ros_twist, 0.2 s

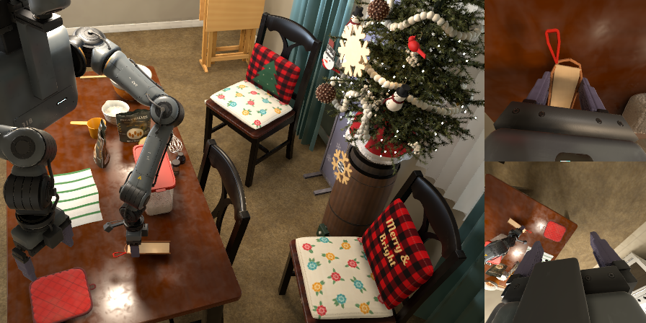R 506 -382 594, 0 0 -100, 0 -100 0, 94. L 371 35 49, 1 0 -100, -57 83 -1, 55. Base. Camera 1074 -728 1467, -30 67 -68, 86 49 11

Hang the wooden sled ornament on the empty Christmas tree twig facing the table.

right_twist: {linear: {x: 0.000, y: 0.000, z: 0.000}, angular: {x: 0.00, y: 0.00, z: 0.00}}
right_gripper: {position: 0.094}
left_twist: {linear: {x: 0.030, y: -0.072, z: 0.199}, angular: {x: -0.24, y: -0.08, z: 0.09}}
left_gripper: {position: 0.048}
cmd_vel: {linear: {x: 0.000, y: 0.000}, angular: {z: 0.00}}
